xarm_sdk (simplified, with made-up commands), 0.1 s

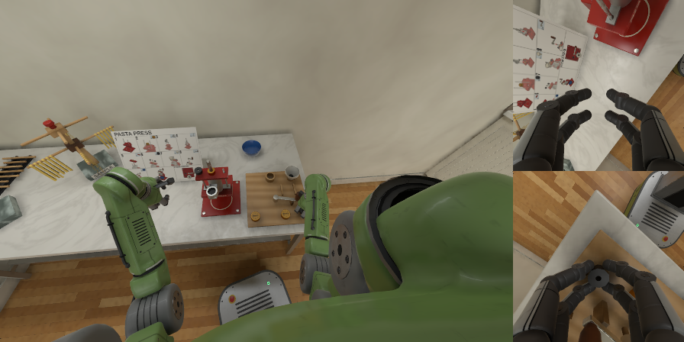R 348 -362 30, 0 0 -100, -42 91 0, 11, tips 18 -13 146, 18 14 147, -18 12 147, -18 -12 147. L 522 213 261, 45 2 -89, -89 -10 -45, 21, tips 18 19 147, 18 -18 146, -18 -18 146, -18 18 146. Base. Camera 101 -25 837, 56 -20 -81, -34 -94 0
right.set_servo_cartesian([347.9, -361.8, 29.8, 179.9, 0.0, -155.1])
right.set_gripper_position(77)
right.move_thumb(18.4, -13.4, 146.4)
right.move_index(18.4, 14.0, 146.6)
right.move_middle(-18.4, 11.8, 147.0)
right.move_ring(-18.4, -12.0, 146.7)
left.set_servo_cartesian([522.5, 213.0, 261.2, -153.4, -1.6, -84.7])
left.set_gripper_position(139)
left.move_thumb(18.4, 18.6, 146.8)
left.move_index(18.4, -18.0, 146.3)
left.move_middle(-18.4, -18.1, 146.3)
left.move_ring(-18.4, 18.1, 146.3)
base.move(0.0, 0.0, 0.0)

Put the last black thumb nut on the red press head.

right.set_gripper_position(0)
right.move_thumb(18.4, -12.7, 146.3)
right.move_index(18.4, 9.8, 146.4)
right.move_middle(-18.4, 8.8, 146.7)
right.move_ring(-18.4, -7.9, 146.6)
left.set_servo_cartesian([522.7, 213.0, 261.1, -153.4, -1.6, -84.7])
left.set_gripper_position(142)
left.move_thumb(18.4, 18.0, 146.8)
left.move_index(18.4, -18.4, 146.4)
left.move_middle(-18.4, -18.5, 146.4)
left.move_ring(-18.4, 18.4, 146.4)
base.move(0.1, -0.1, 0.0)
